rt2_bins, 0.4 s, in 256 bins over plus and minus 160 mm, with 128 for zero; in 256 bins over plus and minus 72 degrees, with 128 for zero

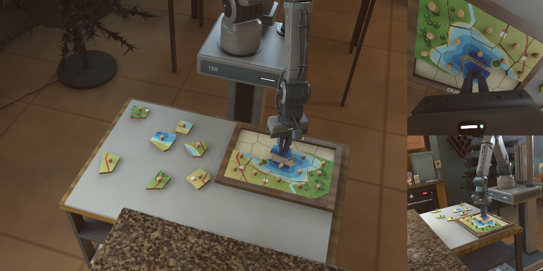R 435 243 852, 1 -1 -100, 48 -88 1, 11. Base. Camera 1381 305 1864, -66 -22 -72, -32 95 0

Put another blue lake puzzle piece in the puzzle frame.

0 128 133 122 128 129 130 255 128 128 128
